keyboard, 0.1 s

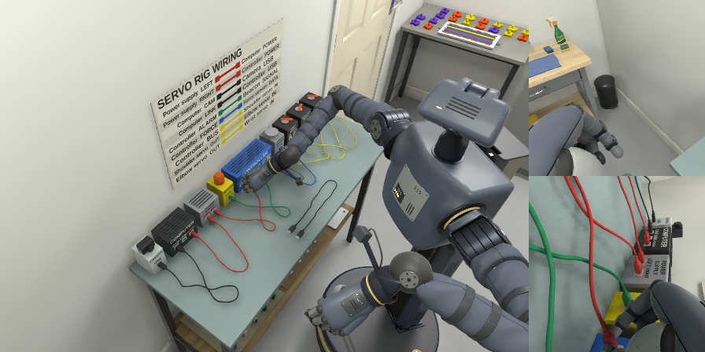R -61 1129 1001, -53 75 39, -60 0 -80, 1, tips 15 36 124, 16 58 126, 6 45 63, -10 43 56, -22 42 51. L 111 790 363, -32 88 34, 76 3 65, 9, tips 16 -30 124, 15 -64 125, 6 -43 74, -10 -40 66, -22 -39 59. Base. Camera 1172, 0 73 68, 100 0 0

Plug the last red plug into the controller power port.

R> a1 w1 x1
